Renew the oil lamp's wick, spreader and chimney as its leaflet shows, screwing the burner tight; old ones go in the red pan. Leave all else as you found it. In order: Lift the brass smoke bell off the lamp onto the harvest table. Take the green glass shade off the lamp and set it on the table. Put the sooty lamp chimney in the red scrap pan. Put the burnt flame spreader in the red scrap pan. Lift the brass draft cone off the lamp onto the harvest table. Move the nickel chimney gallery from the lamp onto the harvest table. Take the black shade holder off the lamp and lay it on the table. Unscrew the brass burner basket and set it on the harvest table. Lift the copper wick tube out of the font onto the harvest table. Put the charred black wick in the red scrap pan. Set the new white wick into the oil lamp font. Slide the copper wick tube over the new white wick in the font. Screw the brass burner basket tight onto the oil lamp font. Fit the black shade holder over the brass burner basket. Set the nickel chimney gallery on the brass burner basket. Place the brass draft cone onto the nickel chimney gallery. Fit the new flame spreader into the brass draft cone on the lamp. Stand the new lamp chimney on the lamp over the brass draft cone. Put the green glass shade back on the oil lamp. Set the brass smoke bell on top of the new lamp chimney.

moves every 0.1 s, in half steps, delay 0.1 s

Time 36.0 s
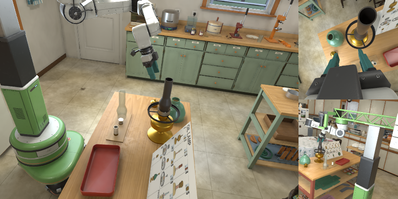C534 R523621486537593496471508405061e490547568

R551440432506514534500
R551458436506514532500
R546480442506512528500
R530506461504508520500
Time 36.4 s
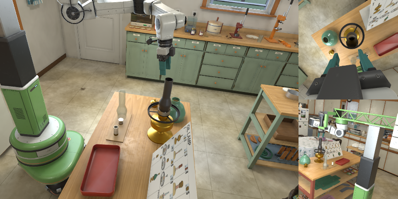C534 R534609472512599498460503408061e495547549

R513522482503506513500e505518462
R504520497e502510487
Re500504500
hold
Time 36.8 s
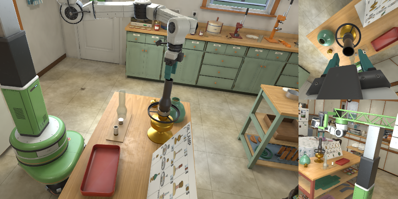C534 R538611467500600500455500411061e497550538

R500500500500500500500
hold
hold
R497506501
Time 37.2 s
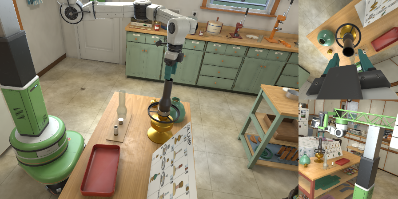C534 R538612467500600500455500411061e497551538

R497514501
R500528500
R500538500
R498542499e501518498
